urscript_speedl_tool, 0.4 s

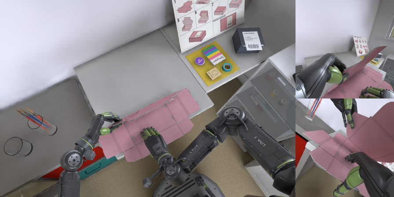R -14 906 153, -15 95 27, -48 -31 82, 96, tips 15 -12 123, 21 106 124, 4 108 125, -13 107 122, -28 104 102. L -134 774 220, 76 58 31, 14 32 -94, 0, tips 14 -39 124, 20 -52 124, 5 -52 124, -13 -51 122, -28 -53 109. Base. Camera 903, -2 92 38, 100 2 0

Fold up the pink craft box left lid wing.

speedl(in_tool([0.000, 0.000, 0.000, 0.00, 0.00, 0.00]), a=5) # right
rq_move(20) # right
set_thumb([0.000, 0.000, 0.000]) # right
set_index([0.000, 0.000, 0.000]) # right
set_middle([0.002, -0.002, 0.000]) # right
set_ring([0.000, 0.000, 0.000]) # right
set_little([0.000, 0.000, 0.000]) # right
speedl(in_tool([0.004, 0.075, 0.029, 0.22, -0.20, 0.52]), a=5) # left
rq_move(255) # left
set_thumb([0.002, 0.000, -0.002]) # left
set_index([0.000, -0.002, 0.001]) # left
set_middle([0.000, 0.000, 0.000]) # left
set_ring([0.000, 0.000, 0.000]) # left
set_little([0.000, 0.000, 0.000]) # left
set_base([0.000, 0.000, 0.000])
